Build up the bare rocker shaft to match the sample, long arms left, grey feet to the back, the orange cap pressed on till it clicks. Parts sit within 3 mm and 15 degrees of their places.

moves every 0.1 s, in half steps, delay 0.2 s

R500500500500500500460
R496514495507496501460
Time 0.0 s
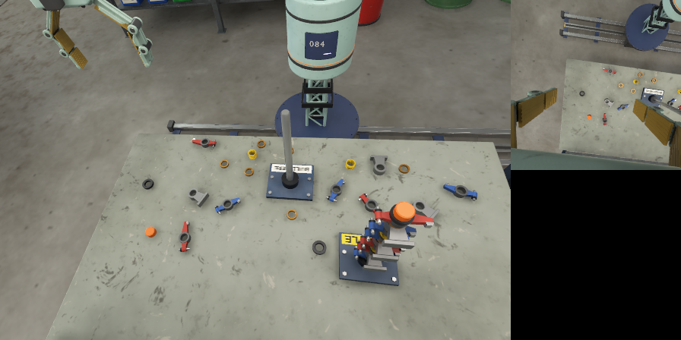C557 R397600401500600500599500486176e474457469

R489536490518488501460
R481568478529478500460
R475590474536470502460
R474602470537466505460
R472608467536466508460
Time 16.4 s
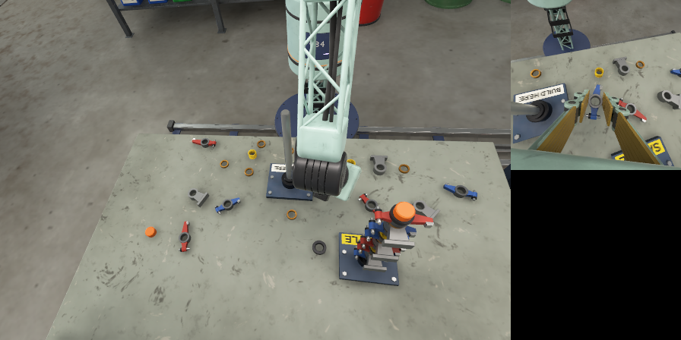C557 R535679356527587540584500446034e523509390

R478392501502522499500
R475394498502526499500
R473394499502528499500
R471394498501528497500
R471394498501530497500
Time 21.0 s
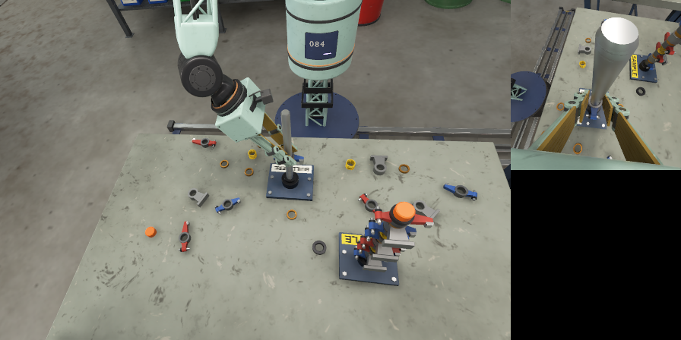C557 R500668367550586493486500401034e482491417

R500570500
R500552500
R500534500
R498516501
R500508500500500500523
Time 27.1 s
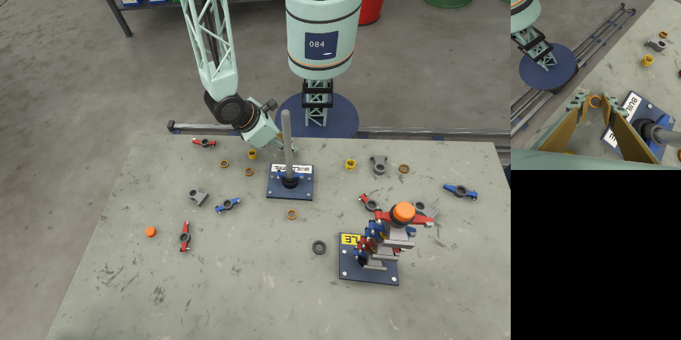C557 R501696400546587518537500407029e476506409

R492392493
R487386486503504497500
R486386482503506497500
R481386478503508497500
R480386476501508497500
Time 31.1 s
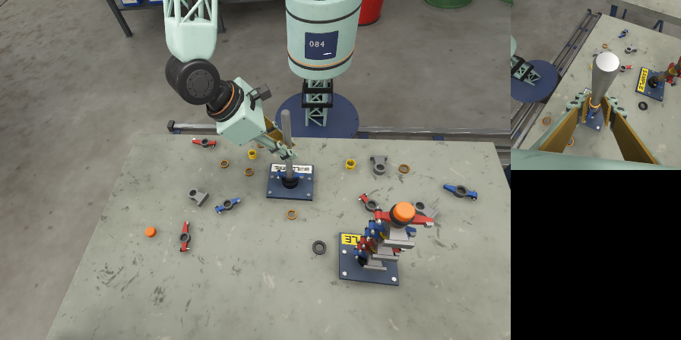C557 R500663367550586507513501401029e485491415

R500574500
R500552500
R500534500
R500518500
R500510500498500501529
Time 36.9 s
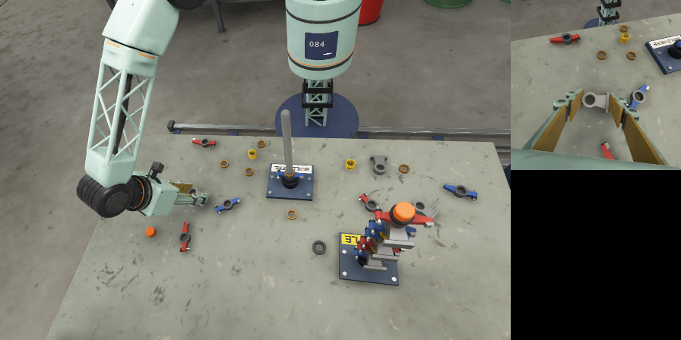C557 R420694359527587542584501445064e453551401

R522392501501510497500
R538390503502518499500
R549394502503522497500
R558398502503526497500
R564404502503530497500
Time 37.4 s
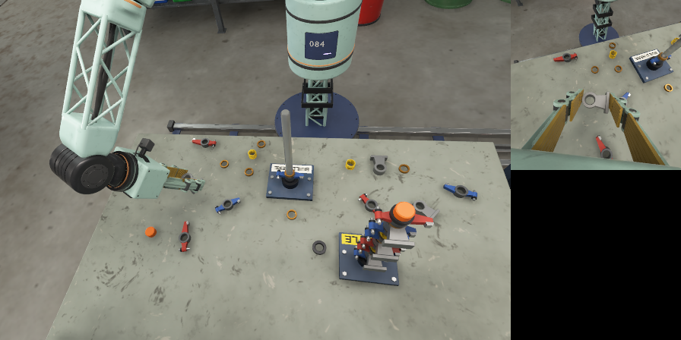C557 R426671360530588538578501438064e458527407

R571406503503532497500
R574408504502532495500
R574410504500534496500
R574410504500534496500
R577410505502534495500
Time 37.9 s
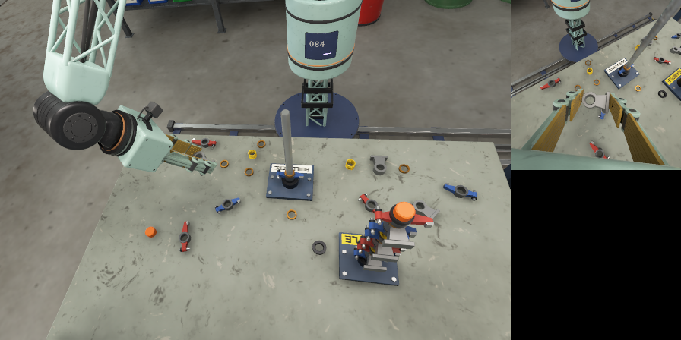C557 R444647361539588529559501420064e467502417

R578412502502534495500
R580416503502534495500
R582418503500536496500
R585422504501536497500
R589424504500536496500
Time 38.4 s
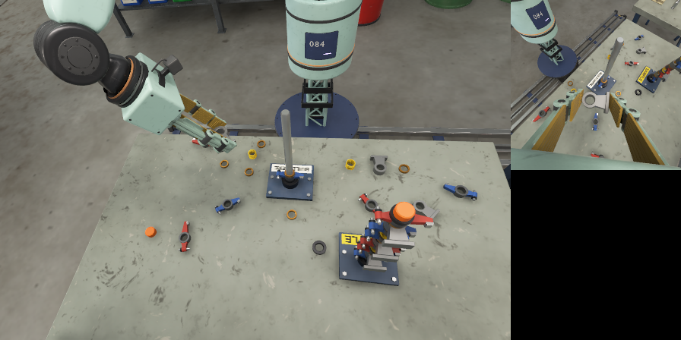C557 R466623362547587514529500404064e479480430

R596436503502538495500
R598450504502538495500
R593472502500532496500
R578492502501526497500
R556504499501520497500
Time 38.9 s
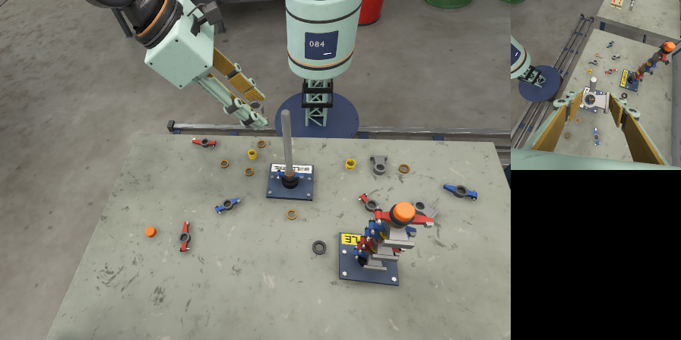C557 R491609363549587498497500400064e495461444

R537508499501512497500
R517504499499506498500
hold
R500498500500500500500
hold
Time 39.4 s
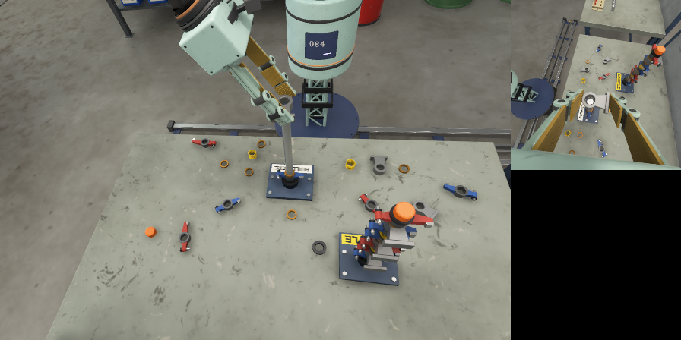C557 R500610363550587493486500401064e499458447

R500500500
R498506501
R498512501500498500500
R500516500
R500518500
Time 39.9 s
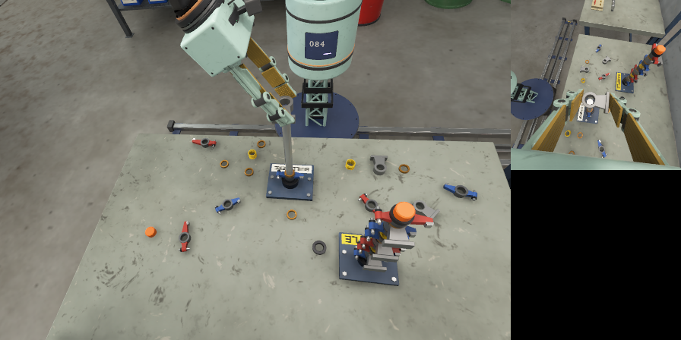C557 R499612363549587494487500401064e499459446

R500520500
R498524501
R500534500
R500546500
R500564500
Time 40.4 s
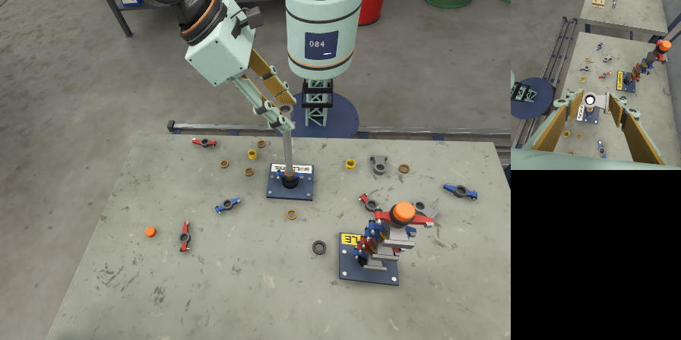C557 R500620363550587494487500401064e497462442

R500576500
R498586501
R498590501
R500590500
R500592500
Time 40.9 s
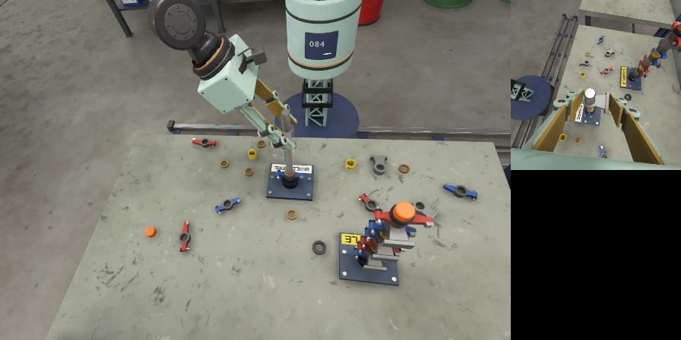C557 R499639363550586494488501401064e491472431

R498590501
R498590501
R500590500
R500590500
R501582502
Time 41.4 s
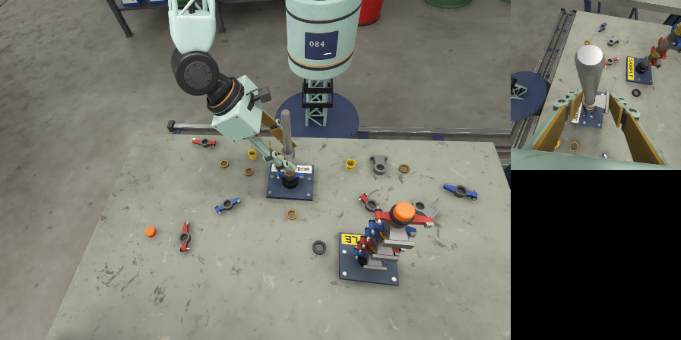C557 R499663363550586494488500401064e484487419

R499570503
R498550501
R500532500
R500516500
R500508500498500501519
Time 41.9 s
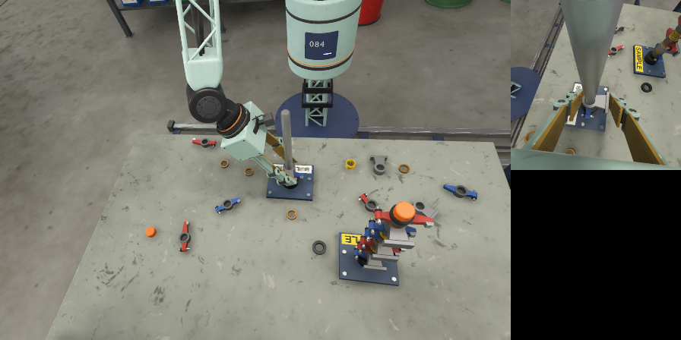C557 R499680363550586494487500401064e480500411

R500502500500500500500
hold
hold
hold
hold
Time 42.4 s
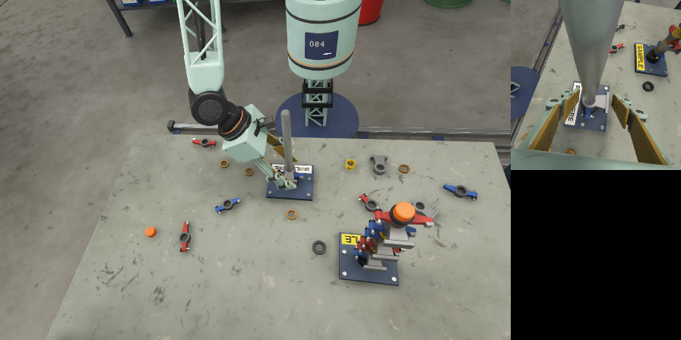C557 R500681363550587494487500401083e480500410

R488486503
R474472505
R450462507
R433466512500498500475
R423476534500492500500
R425490562500484500500
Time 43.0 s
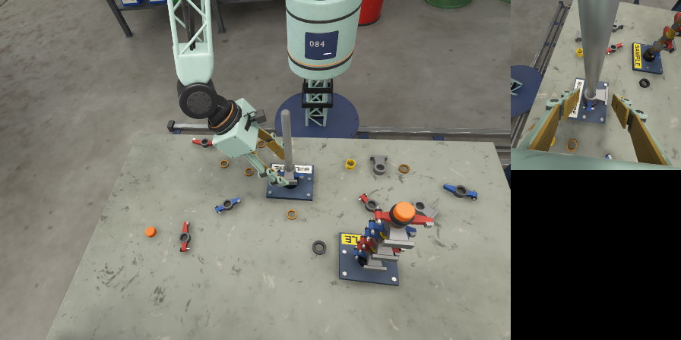C557 R490675365549587494488500401083e476496416

R443512583502476499500
R463532593503470501500
R480548597503466501500
R490554599503466501500
R495560596503468503500
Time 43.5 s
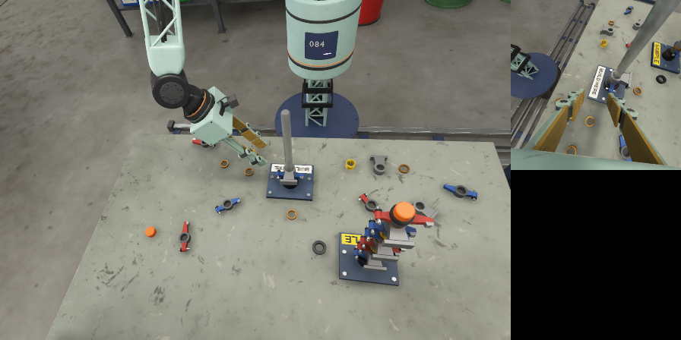C557 R477679385550586503509498400058e464499422

R500562592503468503500
R501558576503472503500
R501552561505478502500
R502538543503484503500
R502528530503488503500
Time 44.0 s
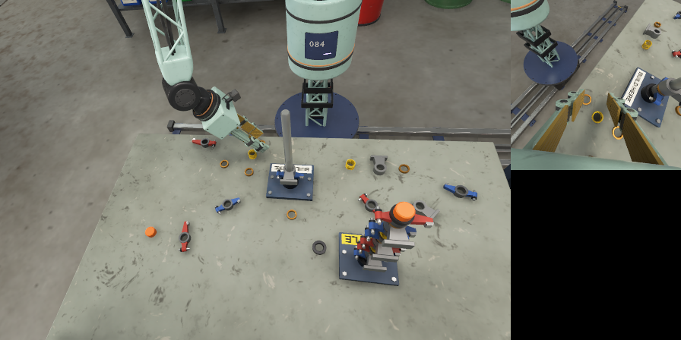C557 R476694408548586516533499406058e456508421

R502512514
R502504505
hold
hold
R502510499
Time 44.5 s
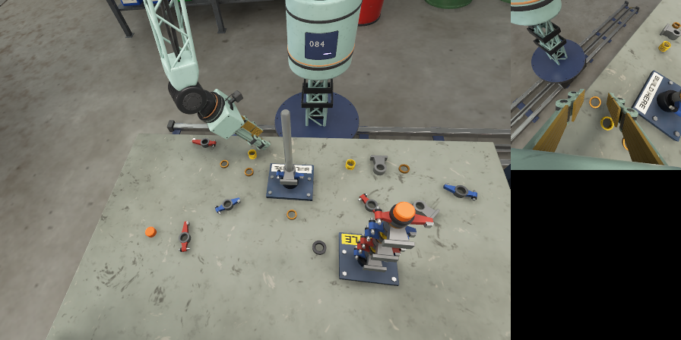C557 R476697410547587518537500407058e456510419

R502518499
R500520500
R498512501
hold
R499502498
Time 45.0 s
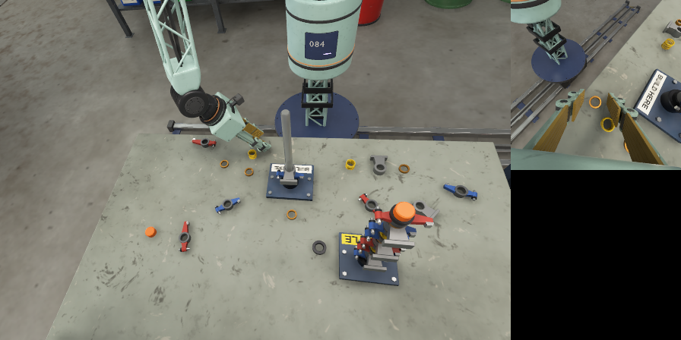C557 R476700410547586519537500407058e455513418

R500500500498500501460
R500500500500500500460
R500500500500500500460
R502500499500500500460
R500500500500500500467
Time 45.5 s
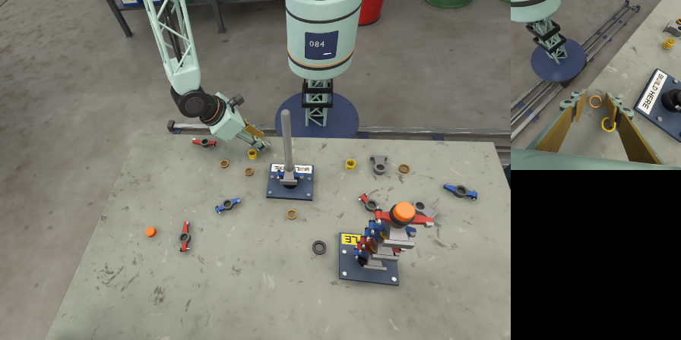C557 R476701410546587519537500407031e455513418

R500500500
hold
hold
R500484500
R500466500
R500442500
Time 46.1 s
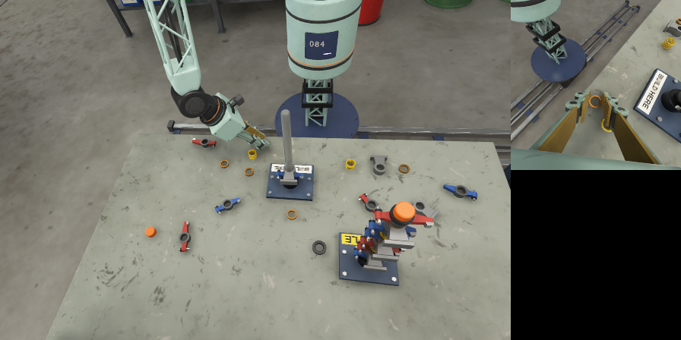C557 R476700410546587519537500407031e455512418

R502428499
R502408495502502499500
R505398487501506497500
R509394481503512497500
R511396475503516497500
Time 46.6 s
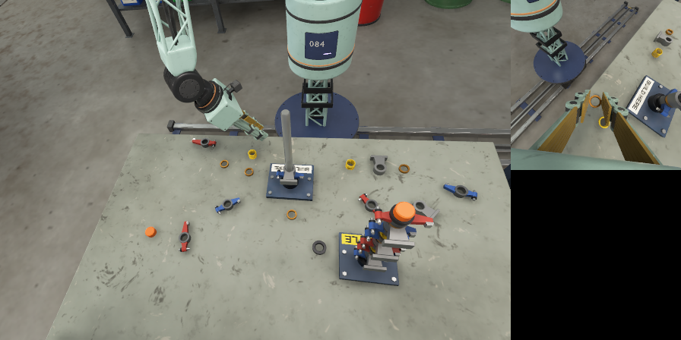C557 R476682409545588517536500407031e463494427

R513398470503518497500
R513400466500520496500
R516400462500524496500
R518400461500526496500
R519400459500526496500
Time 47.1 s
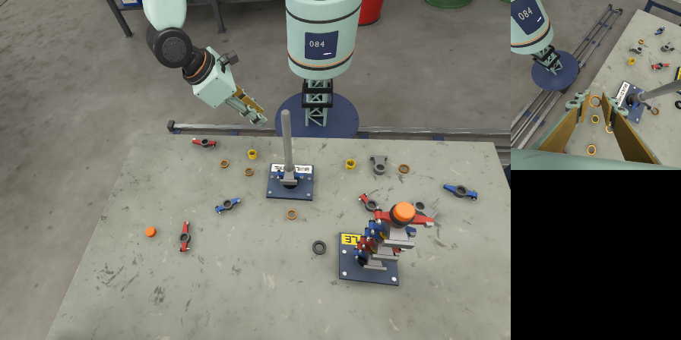C557 R479655402547588510520501402031e474475439

R520402456498526496500
R521404453498526495500
R523406453498528495500
R525408447498530495500
R529412443498530496500
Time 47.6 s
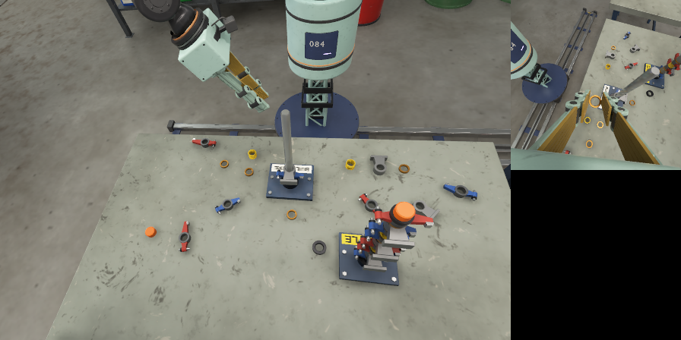C557 R485629391549587499497500400031e487460451

R537422435498530496500
R542436428498532496500
R544466432498528496500
R541490440497522497500
R532506453497516497500
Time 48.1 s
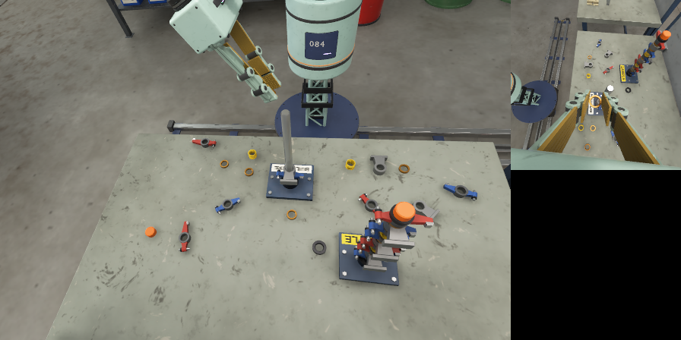C557 R494609375547587486470501405031e499452457

R520508471497510499500
R511506484497506499500
R504504494
hold
hold
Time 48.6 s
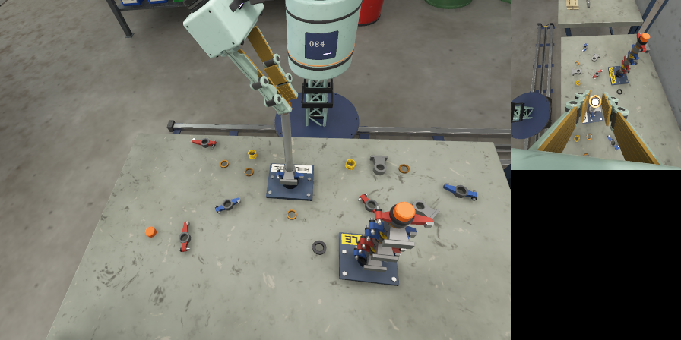C557 R500610367546587480461500408031e502452455

R500508500
R500514500
R500518500
R500518500
R500522500
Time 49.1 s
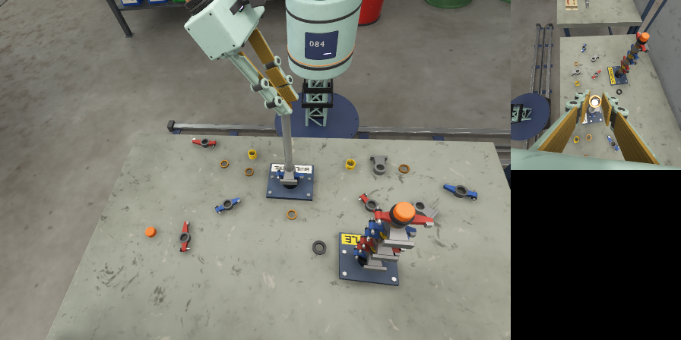C557 R500613367546587480461500408031e501453454

R500526500
R500536500
R500548500
R500564500
R500574500
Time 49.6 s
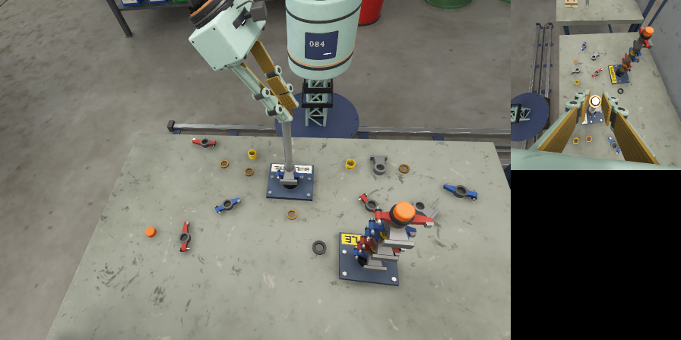C557 R500621367546586480461500408031e498457449

R500582500
R500582500
R500580500
R500580500
R500580500
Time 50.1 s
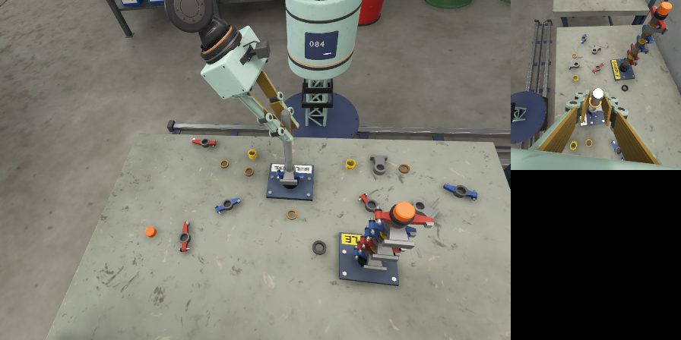C557 R500640367547586481461500408031e491468437

R500580500
R501580502
R500580500
R500578500
R500570500
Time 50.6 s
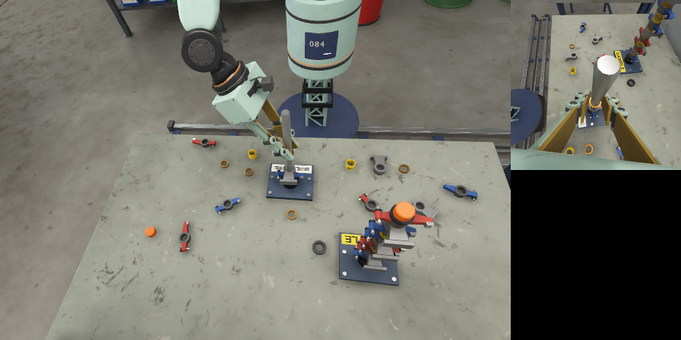C557 R500661367547586481461500408030e484482424

R501552502
R500534500
R498518501
R500510500501500502527
hold
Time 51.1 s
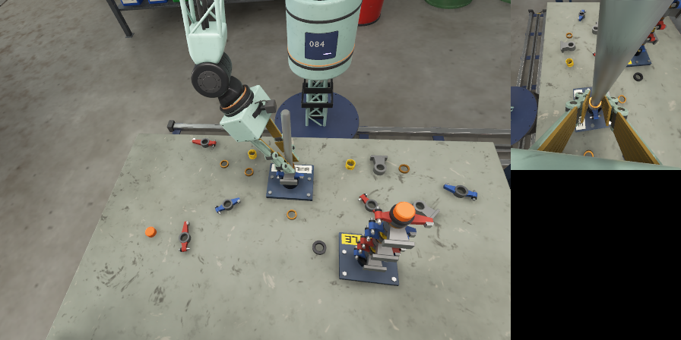C557 R500675367546586480461500408030e480491418

hold
hold
hold
hold
hold
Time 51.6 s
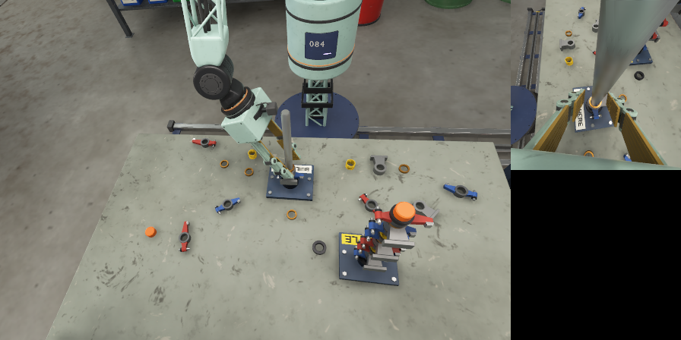C557 R500676367546587480461500408058e481491417

hold
R489486505
R474472511
R454462520
R438464528
R422470537
R413476546502496499500
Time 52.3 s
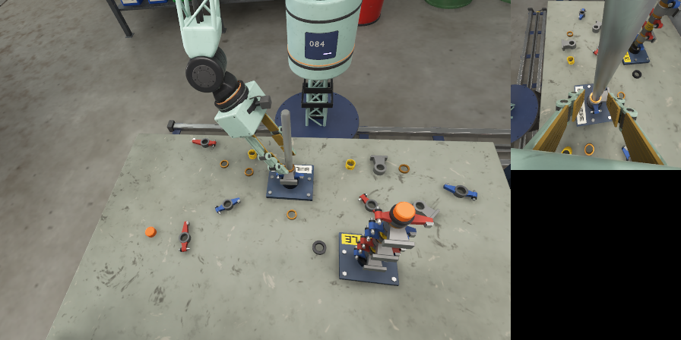C557 R494670370545587480460500408058e477486424

R408492550502494499500
R408504554502492499500
R411518555502492499500
R413528556503492501500
R416534557501492502500
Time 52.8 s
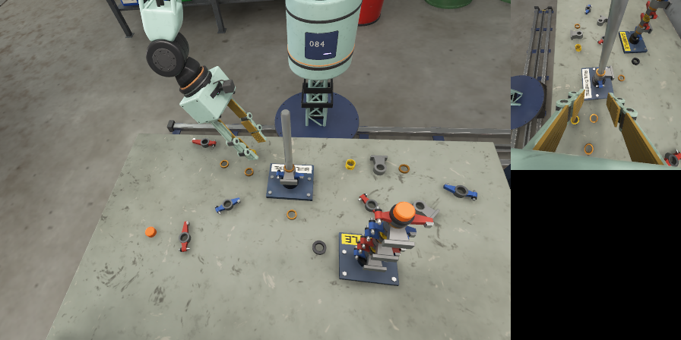C557 R470667382547586482464500407058e461487436

R419538558501490502500
R421542558503490501500
R422544557503490501500
R422546557502490504500
R422548557502490504500
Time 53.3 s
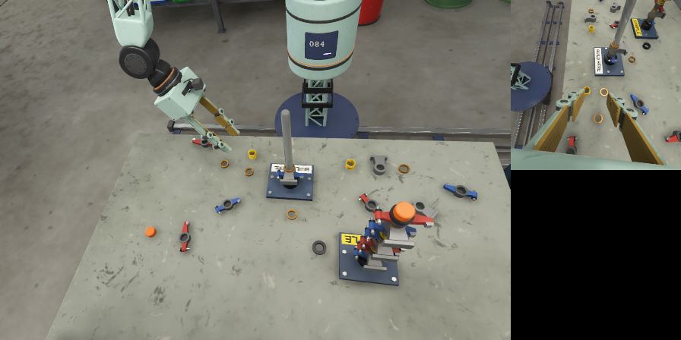C557 R447677398549586486473500404058e443498443

R425552558502492504500
R426554555502492504500
R438550548502492504500
R451542537503494503500
R466532526502496504500
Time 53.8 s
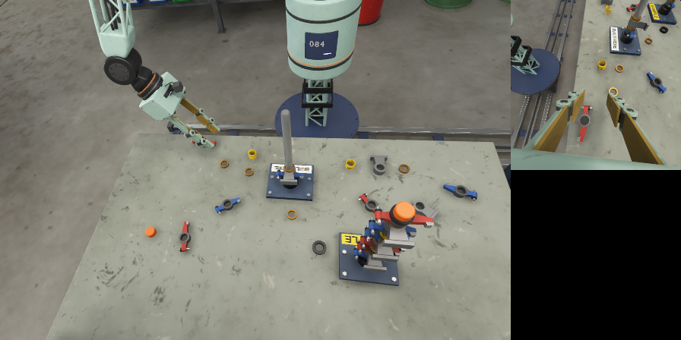C557 R429688411550586489479499402058e427510450

R477524517502496504500
R488512508
hold
hold
hold
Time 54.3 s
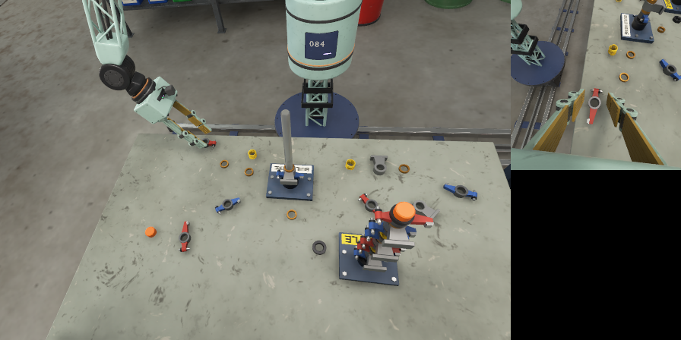C557 R422694417550586491482500402058e423515452

R500518500
R500530500
R502532499
R500520500
R500510500
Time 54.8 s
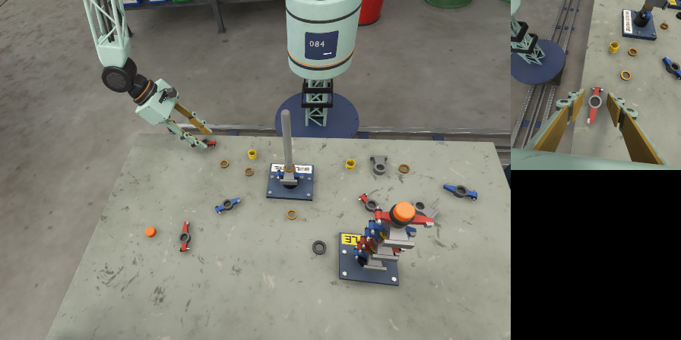C557 R422699417550586491483500402058e421519451

hold
hold
R500500500500500500460
R500500500500500500460
R500500500500500500460
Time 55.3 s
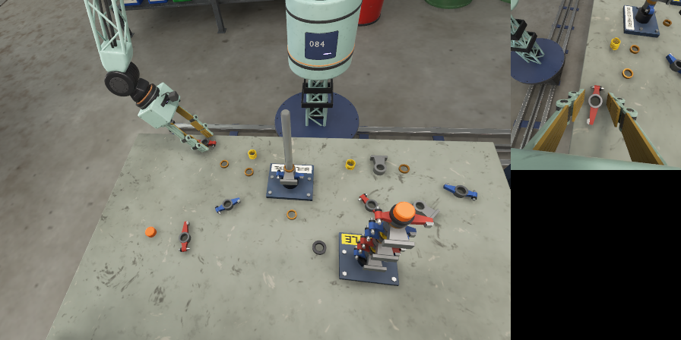C557 R422700417549587491483500402058e421520450

R500500500500500500460
R500500500500500500465
hold
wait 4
R500486500
R500466500
